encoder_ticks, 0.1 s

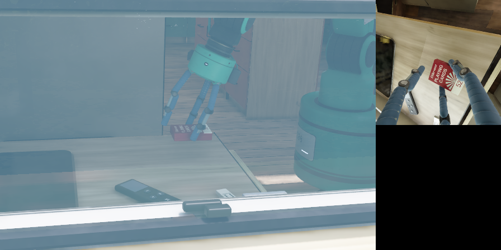R joints -37 10 25 96 -25 34 -92, 669 389 69, 38 -1 -93, -50 -85 -19, 76. Torso joints 43. Camera 960 1654 519, -22 -92 -32, -97 22 4
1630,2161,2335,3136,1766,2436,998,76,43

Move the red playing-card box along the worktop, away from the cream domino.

1650,2161,2352,3155,1758,2391,973,73,43
